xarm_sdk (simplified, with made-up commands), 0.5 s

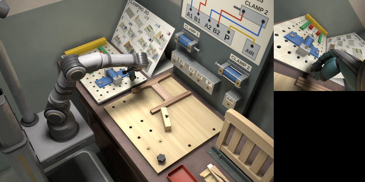R 478 14 111, 0 -1 -100, 30 95 -1, 29, tips 13 18 104, 18 59 105, 3 60 105. Base. Camera -101 -872 1078, 40 58 -71, 82 -57 0
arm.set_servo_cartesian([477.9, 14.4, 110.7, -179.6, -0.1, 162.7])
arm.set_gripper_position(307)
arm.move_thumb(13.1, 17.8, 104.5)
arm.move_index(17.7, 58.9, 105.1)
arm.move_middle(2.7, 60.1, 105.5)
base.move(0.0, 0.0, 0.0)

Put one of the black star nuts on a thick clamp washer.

arm.set_servo_cartesian([502.9, 132.9, 99.0, -180.1, -0.1, 179.3])
arm.set_gripper_position(151)
arm.move_thumb(14.9, 40.5, 97.6)
arm.move_index(17.6, 45.9, 101.3)
arm.move_middle(3.4, 50.9, 102.6)
base.move(-0.1, 0.0, 0.0)
